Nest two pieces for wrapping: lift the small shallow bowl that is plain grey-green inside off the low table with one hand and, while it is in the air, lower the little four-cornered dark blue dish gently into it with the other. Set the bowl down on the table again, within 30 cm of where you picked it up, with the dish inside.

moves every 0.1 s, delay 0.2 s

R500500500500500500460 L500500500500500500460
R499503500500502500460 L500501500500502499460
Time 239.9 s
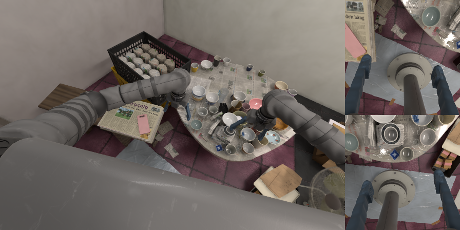C560 R592665319500600500592500461124e635595248 L507667349500600500592500461124e428604321

R498508501501505499460 L500503500501504498460
R496516501501510499500 L499506499501509495460
R494525502502515498500 L499509498502513493484
R492533503503519497460 L499511497503517490500
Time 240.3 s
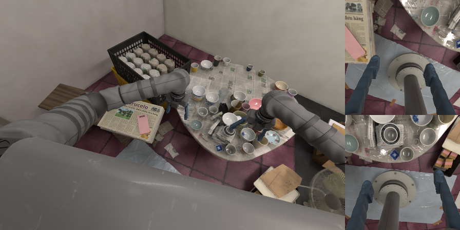C560 R592667319501600501590500457111e634596248 L507668349502600500591499458084e427605320

R492537503503521496466 L500512497503519489500
R492538503503523496500 L499513498504520489500
R491538503503523496500 L500513497504521489500
R491538503504523496500 L500513497504521488500
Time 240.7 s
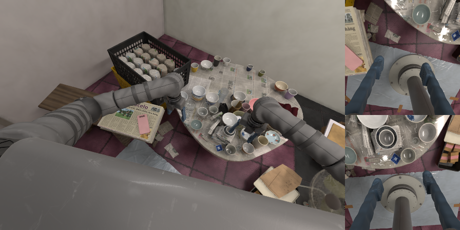C560 R589677320504600502579498438063e630602248 L506672348513599502580491441076e421609315

R491538503504523496500 L500513497503521488500
R491539504504523496500 L499513497503521488500
R491541503504523497500 L499513497503521488500
R490545504504523497500 L499513497504521488500
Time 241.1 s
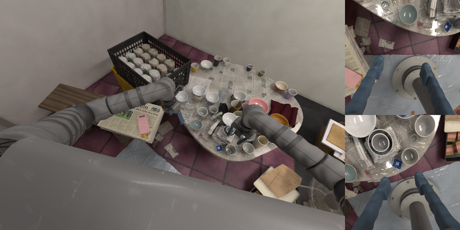C560 R586690321509599504560497420051e624609249 L506676347526597501563484424076e414611310

R488551503503523497500 L499513497504520489500
R487557505503521497500 L499513496504520489500
R487561504503517497500 L499512497503520489500
R490562504503513497500 L499512496503521488500
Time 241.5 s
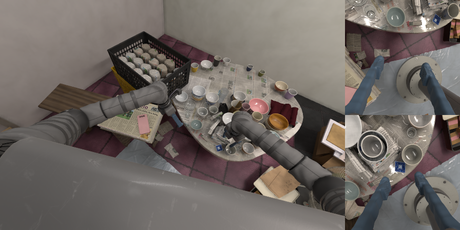C560 R583705323514599504538498408051e614617251 L506680346537593497541481411076e410613306

R494560503502509498500 L499513496503521488500
R499557503 L499513496504521488500
R503552503 L499512496504520488500
R505544502 L499511496503518490500
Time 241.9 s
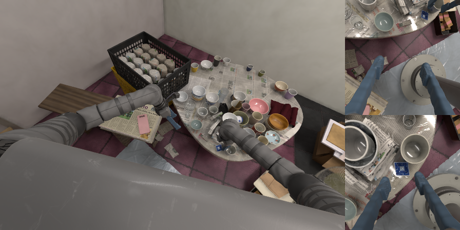C560 R580725324517599504526499403051e602623254 L506684345547587490517480404076e407614303

R505534502501500500500 L499508497502515492500
R504522502 L500505498501510495500
L500503499501505497500
hold
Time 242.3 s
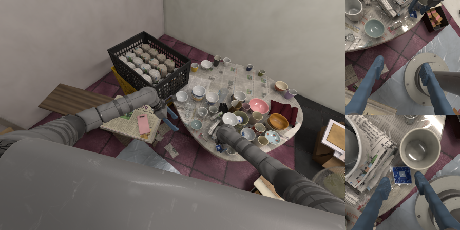C560 R582737324517599504525499403051e595626257 L505687344553583484498482402076e408615302

hold
hold
R500501499
R501503499
R502506500
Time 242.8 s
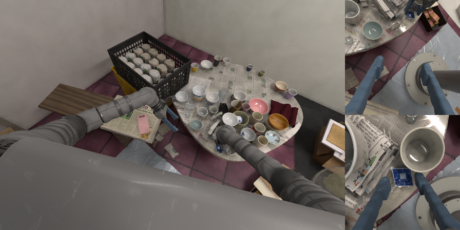C560 R582738325517599504526500403051e594626257 L505687343554582483497482402076e408615302

R502510500
R503513501
R503513501
R503510500
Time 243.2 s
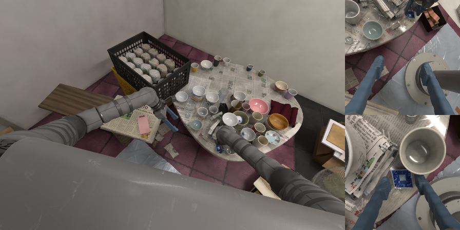C560 R583741324517599504525500403051e592626258 L505687343554582483497482402076e408615302

R501506500
hold
hold
hold
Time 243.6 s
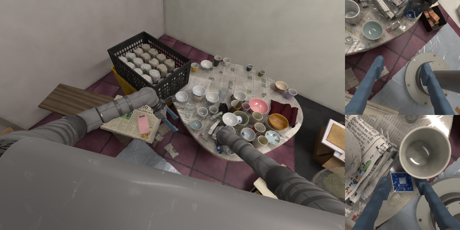C560 R583743325517599504526500403051e590626260 L505687343554582483497482402076e408615302

R501500500500500500460
R501500500500500500460
R501500500500500500460
hold
R500500500500500500460
R500500500500500500490
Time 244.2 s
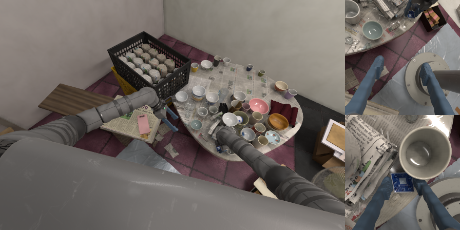C560 R584743325517599504526500403042e591626260 L505687343554582483497482402076e408615302

R500500500500500500490
R500500500500500500490
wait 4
R498493499e508498498 L500501500500502499500
R497484499e514497494 L500502499500504498500
R494469499e524495489 L500504498501507496500
R489458498500498500500 L500506498502510495500
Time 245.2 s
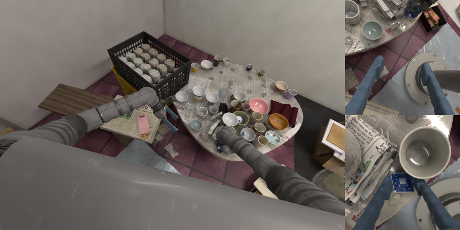C560 R583742324517598505526500403042e592626259 L505688343555582482495482402076e408615302

R478453498500493500500 L499508498502511494500
R467455497500488500500 L499508498502512493500
R456461498499482500500 L498508497502513493500
R450467498499479500500 L499508497502513493500
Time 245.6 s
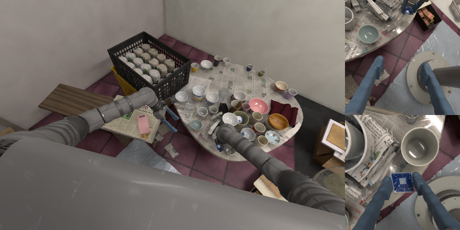C560 R578728324516598506531501405042e600624254 L505690343557579478483485403076e410616301

R447473500499477500500e493500507 L499508497502513493500
R445476501500477500500e489501511 L499508498502513493500
R444480504500476500500 L499507498502513493500
R442482507500476500500 L499507497502513493500
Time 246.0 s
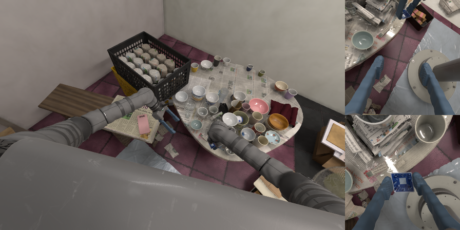C560 R562719324515598509553500415042e599625255 L505692342560575471468489406076e413618302

R441486510500476500500 L498508497502513493500
R439488511500477500500 L499508497502513493500
R439490513500477500500e468500524 L499508497502513493500
R441490513500478500500e468498525 L499508497502512493500
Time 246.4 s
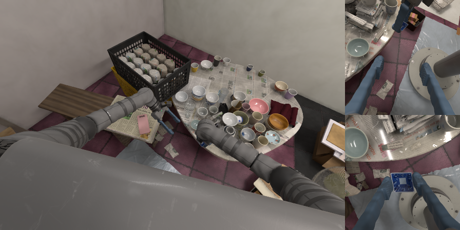C560 R543714326512598513573500432042e591626260 L505695341561571464454494412076e418619303

R451492511500481500500 L499506498502510494500
R463494508500485501500 L499505499502508496500
R478497504
R489498502
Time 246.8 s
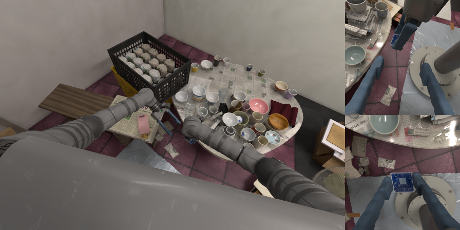C560 R526711330509598515586500449042e582625267 L504697340561567458443499418076e422619304

hold
hold
hold
L505502497
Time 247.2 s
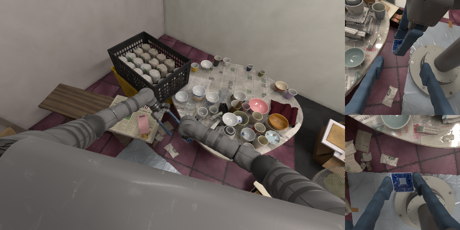C560 R524710330508599515588501452042e580625268 L504697340560567457442500419076e423619304

R500500500500500499500 L510504494
L520508489
R500500500 L528511486
L533514484
L534515483
